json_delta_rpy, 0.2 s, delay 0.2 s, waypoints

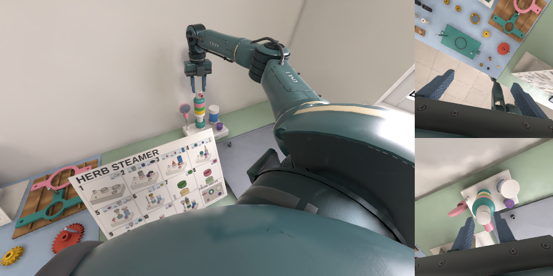R 573 -449 282, 1 0 -100, -42 -91 0, 38. L 438 367 447, 0 0 -100, 0 -100 0, 110. Base. Head -43 46. Camera 89 -55 589, 51 -48 -72, -68 -73 0

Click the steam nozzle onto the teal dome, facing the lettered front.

{"right": {"position": {"x": -49.7, "y": 5.3, "z": 30.0}, "rotation": {"roll": 0.1, "pitch": -0.1, "yaw": -0.1}}, "left": {"position": {"x": -0.3, "y": 0.2, "z": -0.7}}, "base": {"forward": 0.0, "left": 0.1, "turn_left": 0.0}, "head": {"pan": 0.3, "tilt": -0.1}}
